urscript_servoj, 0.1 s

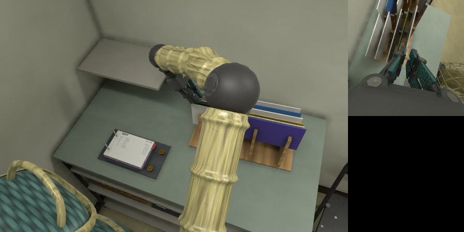R joints 130 1 44 88 -58 -84 147, 762 3 329, 3 -52 -85, -100 -6 0, 12. Torso joints 709. Base. Camera 91 -293 1213, 51 31 -80, 39 -92 -11
servoj([2.2690, 0.0170, 0.7600, 1.5287, -1.0168, -1.4719, 2.5578])
rq_move(228)
set_torso([0.709])
set_base([0.000, 0.000, 0.0000])

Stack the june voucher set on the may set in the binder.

servoj([2.2424, 0.0136, 0.7525, 1.5407, -1.0361, -1.4462, 2.5830])
set_base([0.000, 0.000, 0.0001])
